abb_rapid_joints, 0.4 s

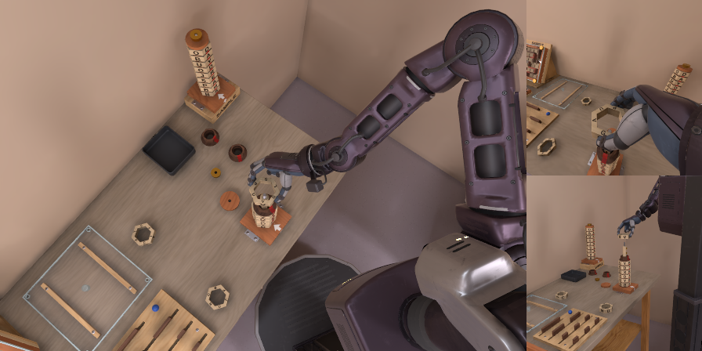R joints 120 17 -140 132 -6 -26 168, 358 86 309, -29 49 -82, 86 51 0, 53, tips 13 7 105, 20 73 106, 6 73 106, -9 36 47, -18 35 43. Torso joints 762. Base. Camera 150 176 1083, 29 -12 -95, -38 -92 0
MoveAbsJ [119.9,16.5,-140.4,131.9,-6.4,-26.1,168.5], vmax, fine, tool0;
g_MoveTo 53.2;
Set_thumb [13.4,7.3,104.6];
Set_index [20.0,73.1,105.7];
Set_middle [5.5,73.0,105.5];
Set_ring [-8.7,36.3,46.7];
Set_little [-18.3,34.9,42.8];
Set_torso [762.0];
Set_base [0.0,0.0,0.0];

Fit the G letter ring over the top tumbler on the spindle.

MoveAbsJ [106.6,19.3,-138.4,127.7,-5.7,-28.7,156.9], vmax, fine, tool0;
g_MoveTo 38.5;
Set_thumb [13.4,23.3,103.6];
Set_index [18.9,65.2,105.6];
Set_middle [5.4,65.0,104.5];
Set_ring [-8.8,36.5,46.4];
Set_little [-18.0,34.9,42.8];
Set_base [-0.2,-0.1,0.0];
